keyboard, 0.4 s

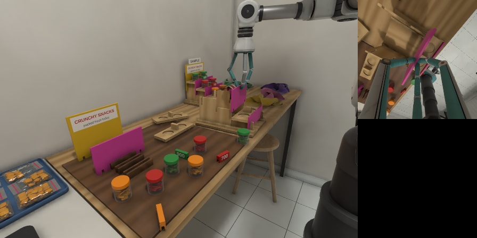R 266 186 833, -1 100 1, 80 1 -60, 1, tips 0 -11 199, 3 2 198, -5 3 197. Base. Camera 370, -2 36 93, 100 6 0

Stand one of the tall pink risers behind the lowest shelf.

> d1 f10 z8
